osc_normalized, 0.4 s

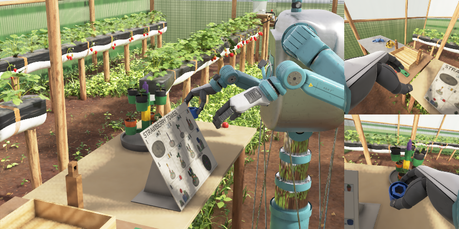R 438 -117 941, 30 49 -82, 85 -52 0, 51, tips 15 11 124, 21 77 125, 4 77 125. L 280 522 1111, 49 -41 -76, -65 -76 0, 53, tips 15 -13 124, 21 -81 125, 4 -81 125. Base. Camera 258 1781 1520, 13 -94 -30, -99 -14 0

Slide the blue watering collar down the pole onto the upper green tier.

[0.279, -0.212, 0.477, 0.002, -0.003, -0.285, 0.24, 0.000, 0.000, 0.000, 0.000, 0.000, 0.000, 0.000, 0.000, 0.000, 0.000, 0.000, 0.000, 0.000, 0.000, 0.000, -0.11, 0.000, 0.000, 0.000, 0.000, 0.000, 0.000, 0.000, 0.000, 0.000, 0.000, 0.000, 0.000]
